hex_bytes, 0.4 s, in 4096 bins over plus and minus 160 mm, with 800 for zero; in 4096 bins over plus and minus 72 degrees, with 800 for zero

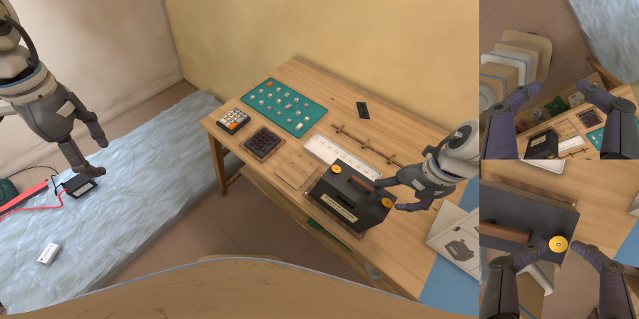R 377 488 188, 0 100 0, 86 0 -52, 30, tips 0 -24 146, 0 23 146. L -261 319 214, 0 100 0, -26 0 97, 47, tips 0 32 146, 0 -32 147. Base. Head 0 57. Camera 642, 0 84 54, 100 0 0

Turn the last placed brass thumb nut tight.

7FE7F98318037FD28BC28800800800800800800800800800800800800A16800800800800800800800800800800800
